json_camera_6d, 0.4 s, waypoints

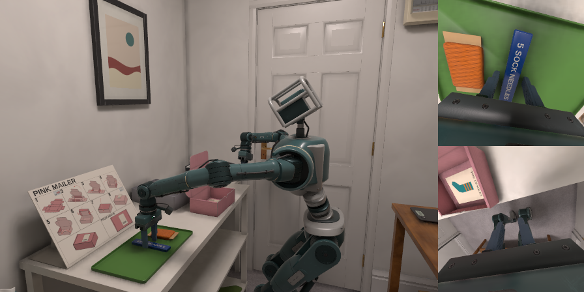R 143 155 1623, -10 99 -7, 40 11 91, 30. L -272 375 1092, 0 99 16, -37 15 -91, 49. Base. Camera 574, -1 -99 -17
{"right": {"position": [0.143, 0.155, 1.623], "rotation": [-0.910, -0.057, 0.412, 0.405, 0.106, 0.908], "gripper": 0.030}, "left": {"position": [-0.272, 0.375, 1.092], "rotation": [0.927, 0.056, -0.370, -0.375, 0.152, -0.915], "gripper": 0.049}, "base": [0.000, 0.000, 0.000]}

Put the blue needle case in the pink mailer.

{"right": {"position": [0.143, 0.155, 1.623], "rotation": [-0.909, -0.057, 0.412, 0.405, 0.106, 0.908], "gripper": 0.030}, "left": {"position": [-0.272, 0.384, 1.093], "rotation": [0.927, 0.057, -0.371, -0.375, 0.152, -0.914], "gripper": 0.049}, "base": [0.000, 0.000, 0.000]}
